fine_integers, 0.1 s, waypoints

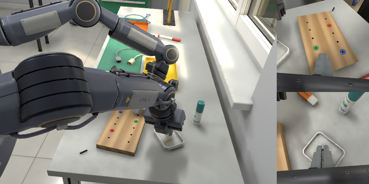R 642 49 31, 30 30 -90, 86 -49 13, 4. L 552 150 33, -48 -54 -69, -74 67 0, 0. Camera 457 -508 596, 11 80 -59, 99 -10 5
64161,4901,3147,-25384,-15323,-6473,360,55218,14975,3346,9598,-21657,4161,0

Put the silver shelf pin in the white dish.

64165,4912,3163,-25452,-15294,-6428,2049,55215,14993,2945,9563,-21675,4116,0
